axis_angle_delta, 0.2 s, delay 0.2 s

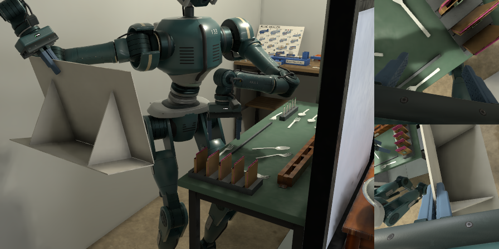R 259 -557 393, 37 46 -81, 48 -84 -26, 3. L 368 -40 116, 8 -4 -100, -38 -92 0, 90. Base. Camera 1429 -716 623, -84 42 -34, 45 89 -1

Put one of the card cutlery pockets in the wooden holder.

right position: 0.0 0.0 0.1; rotation: 0.60 -0.80 0.00 0.4; gripper: 0.0
left position: 0.6 -4.8 0.5; rotation: -0.01 -0.01 1.00 17.9
base: 0.0 0.0 0.0
